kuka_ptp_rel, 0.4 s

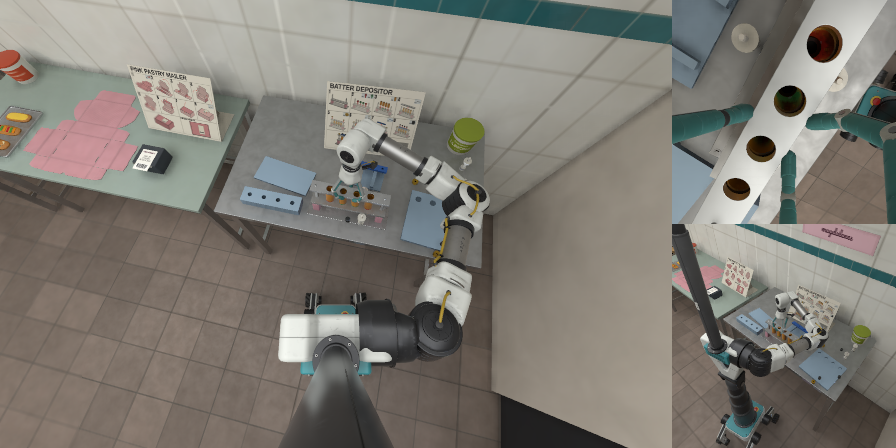R joints 78 30 -76 91 -101 98 71, 520 -55 169, 0 0 -100, -98 22 0, 49, tips 0 -38 199, 21 17 198, -21 17 198. Torso joints 446. Base. Head 0 69. Camera 39 -6 1095, 36 0 -93, 0 -100 0

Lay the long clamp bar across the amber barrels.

PTP_REL {A1 -0.12, A2 -0.04, A3 -0.08, A4 -0.14, A5 -0.13, A6 -0.16, A7 -0.10}
GRIP(34.6)
SET_thumb({thumb_x 0.0, thumb_y -11.5, thumb_z 2.2})
SET_index({index_x 4.4, index_y 6.3, index_z 1.8})
SET_middle({middle_x -4.8, middle_y 6.4, middle_z 1.9})
